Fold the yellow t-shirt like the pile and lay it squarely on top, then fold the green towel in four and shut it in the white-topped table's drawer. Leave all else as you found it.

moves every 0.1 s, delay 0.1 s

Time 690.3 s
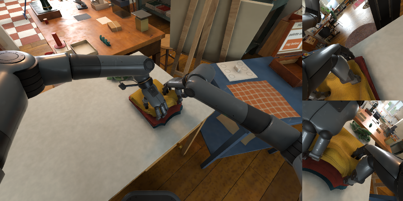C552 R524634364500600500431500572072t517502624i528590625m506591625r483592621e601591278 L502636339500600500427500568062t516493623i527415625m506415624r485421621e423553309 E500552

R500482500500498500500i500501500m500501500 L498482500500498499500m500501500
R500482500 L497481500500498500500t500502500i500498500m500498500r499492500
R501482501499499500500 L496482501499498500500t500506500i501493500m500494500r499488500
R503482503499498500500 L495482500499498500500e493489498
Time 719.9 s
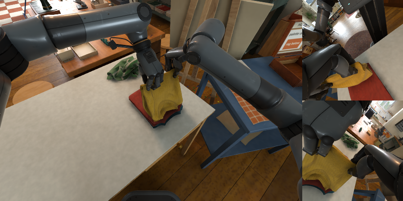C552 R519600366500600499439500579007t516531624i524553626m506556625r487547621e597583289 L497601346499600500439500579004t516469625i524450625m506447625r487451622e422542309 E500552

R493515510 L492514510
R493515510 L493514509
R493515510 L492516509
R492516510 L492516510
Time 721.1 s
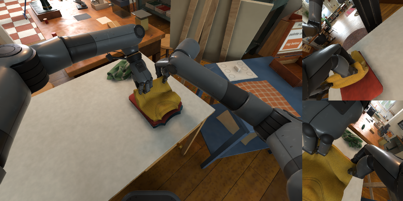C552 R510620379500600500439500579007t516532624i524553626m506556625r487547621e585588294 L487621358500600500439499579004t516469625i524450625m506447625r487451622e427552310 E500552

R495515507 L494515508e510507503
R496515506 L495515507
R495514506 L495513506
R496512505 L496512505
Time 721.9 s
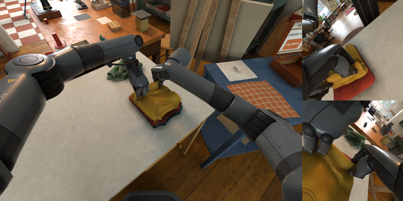C552 R506631383500600500439500579007t516532624i524553626m506556625r487547621e579590295 L484632363500600501439499579004t516469625i524450625m506447625r487451622e433558311 E500552

R499503500 L499503501
hold
L500500500
hold
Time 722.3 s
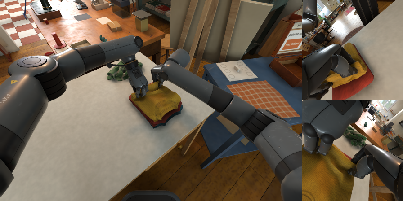C552 R506632384500600500439500579007t516532624i524553626m506556625r487547621e579590295 L484633363500600501439499579004t516469625i524450625m506447625r487451622e433559311 E500552

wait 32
R499500502
R498500503 L499500501
R497499504
R497499505 L499499502
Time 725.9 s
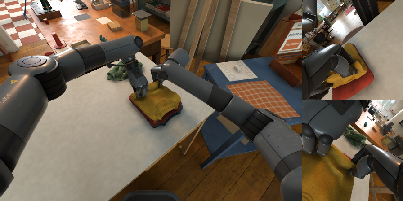C552 R505632384500600500439500579007t516532624i524553626m506556625r487547621e578590296 L483633364499600501439499579004t516469625i524450625m506447625r487451622e433559311 E500552

R497499505
R497499504
hold
hold
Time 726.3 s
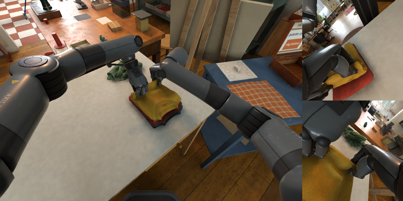C552 R504631386500600500439500579007t516532624i524553626m506556625r487547621e576589297 L483633364500600501439499579004t516469625i524450625m506447625r487451622e434559311 E500552

hold
R500500500
R500500501t502515496i499491497m500497498r500504500 L499500501t502482495i500506498m500502499r500497500
R499500502t501501499i501507501m500509500r498517502 L498500502t501497498i501491501m500489500r499486501
R498500502t501486500i502521500m500521500r498527501 L498500502t501513499i502474502m500476501r498476502
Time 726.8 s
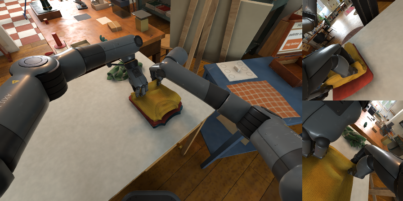C552 R504631387500600500439500579009t516531624i524554626m506558625r487552622e576589297 L483633364499600501439499579005t516468624i524448625m506445625r487447622e434559311 E500552

R498500502t501482500i502525499m500518499r498528500 L498500502t501518499i502475500m500480500r498477500
R498499502t501481500i502523497m500514499r498516499 L498500502t501519500i502478498m500487500
R498499502t500491500i501512498m500508500r499508498 L498499502t500510500m500492499r499493498
R498500502t500497499i500504499m500504500r500503499 L498499502t500503500i500495499r499494499
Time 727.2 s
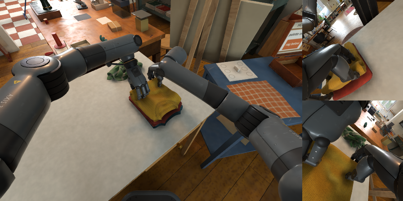C552 R503631388500600500439500579050t517513624i527580625m506578625r485578622e574589298 L482633365500600501439499579048t517486624i526421625m506424625r485425622e435559311 E500552

R498500502t500501500m500502500 L499500502i500499499
R498499502i500499500 L499500502
R499500502 L499500502
R499500502 L498499502
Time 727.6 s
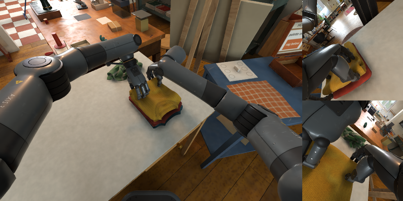C552 R502631389500600500439500579050t517513624i527580625m506580625r484580621e573588298 L481633366499600501439499579050t517487624i527420624m506420625r484420621e436559311 E500552

R498500502 L498499502
L498500502
R498500501 L499500502
R498499502 L499500502
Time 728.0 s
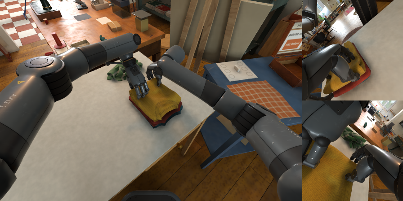C552 R502631389500600500439500579050t517513624i527580625m506580625r484580621e573588299 L481633367500600501439499579050t517487624i527420624m506420625r484420621e437559311 E500552

R498499503 L498499502
L498500502
R499500502 L498500502
hold
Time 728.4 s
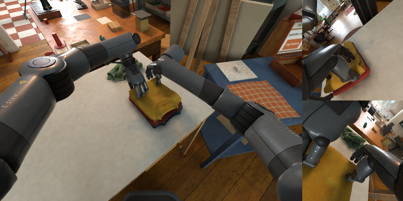C552 R501631390500600500439500579050t517513624i527580625m506580625r484580621e571588299 L480633368500600501439499579050t517487624i527420624m506420624r484420621e438560311 E500552

hold
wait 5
R500499500 L500499500
R500497500 L500497500
R500495500 L500495500499499500500
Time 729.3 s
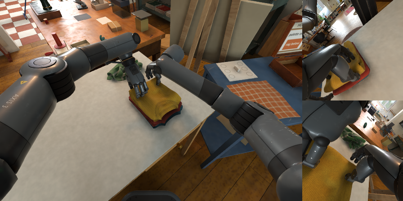C552 R501631391500600500439500579050t517513624i527580625m506580625r484580621e571587300 L480632368499600501439499579050t517487624i527420624m506420624r484420621e438559311 E500552

R500494500500499501500 L500494500499498500500
R500492500 L500492500500497500500
R500490500500498500500 L499490500500496500500
R500488500 L497488500500495500500
